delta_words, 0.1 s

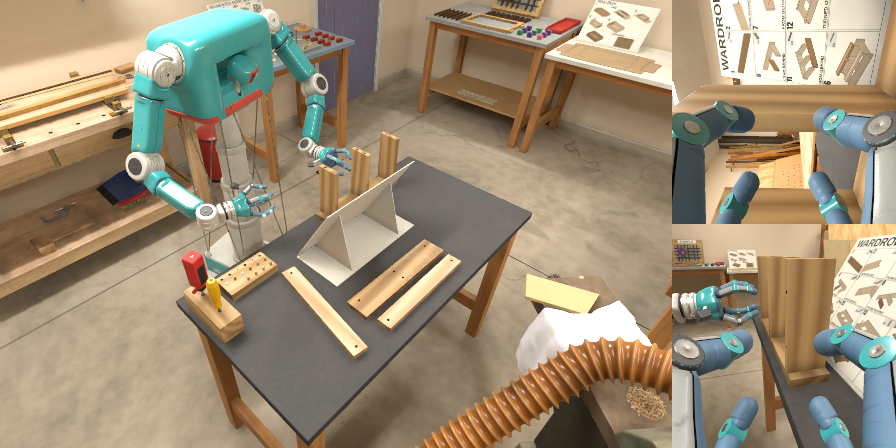R -230 879 1170, 86 0 51, 36 71 -61, 58, tips 0 -36 123, 35 0 123, 0 35 123, -36 0 123. L 44 911 1425, 72 -3 -69, -47 71 -52, 56, tips 0 35 123, 34 0 123, 0 -34 123, -34 0 123. Base. Camera 1033, 0 65 76, 100 -1 0

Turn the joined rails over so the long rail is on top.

R right 0 open 1t500500500i500500500m500500500r500500500 L right 5 near 8 tipleft 1 close 1t500500500i500500500m500500500r500500500 B500500500
